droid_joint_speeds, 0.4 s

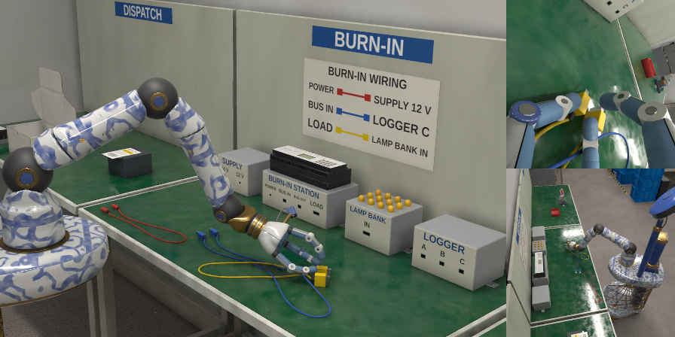R joints 2 57 -3 100 43 -46 45, 703 -171 843, 73 -55 -42, -36 -82 45, 24, tips 0 -20 147, 17 10 147, -17 10 147. Torso joints 516. Base. Camera 128 -1620 1572, 26 92 -30, 96 -28 0

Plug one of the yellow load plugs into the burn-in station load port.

[0.01, 0.10, 0.00, -0.09, -0.02, -0.01, 0.02, 0.83, 0.000, 0.000, 0.000, 0.000, 0.000, 0.000, 0.000, 0.000, 0.000, 0.000, 0.000, 0.000, 0.000]
